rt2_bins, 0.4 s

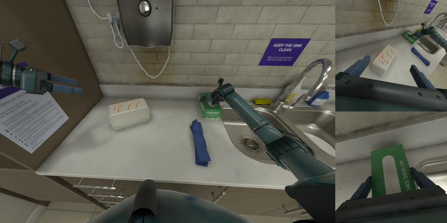R 670 -372 81, 68 -12 -72, -16 -99 1, 101. L 543 273 299, 45 -72 -52, -83 -56 7, 110. Base. Head -9 40. Camera 113 -13 495, 76 -11 -64, -15 -99 0

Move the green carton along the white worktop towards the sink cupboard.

0 128 128 128 128 128 128 26 153 95 95 140 136 89 0 128 128 128 128 128
